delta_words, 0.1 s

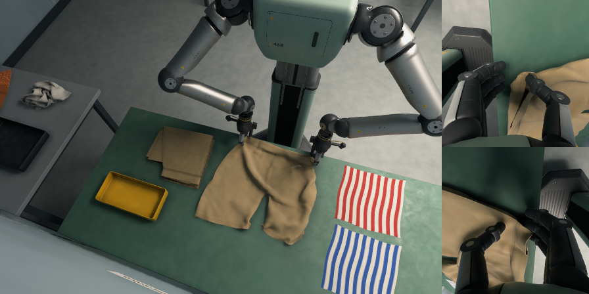R -9 1252 705, -8 98 -20, 33 21 92, 34, tips 0 -27 145, 23 25 147, 0 25 146, -23 26 146. L 325 1252 588, -7 98 -19, -33 -20 -92, 35, tips 0 27 145, 23 -25 147, 0 -26 147, -23 -25 147. Base. Camera 1280, -9 88 47, 100 10 0

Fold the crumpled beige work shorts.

R left 3 up 3 away 8 close 1t500500500i500500500m500501500r500500500 L right 7 up 5 away 5 close 1t500500500i500500500m500500500r500499500 B500500500
